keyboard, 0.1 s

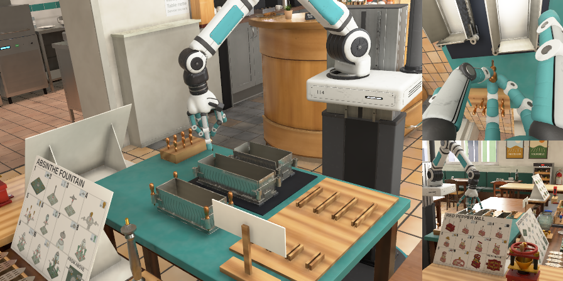R -54 504 1351, 11 99 12, -95 6 30, 6, tips 0 -12 146, 94 -30 144, 7 9 146, -6 8 146, -90 -30 145. Base. Camera 1497, -3 37 93, 100 9 0

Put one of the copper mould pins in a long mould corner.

> d1 s3 z4 thumb 0 -1 1 middle 1 -1 0 little 1 1 0
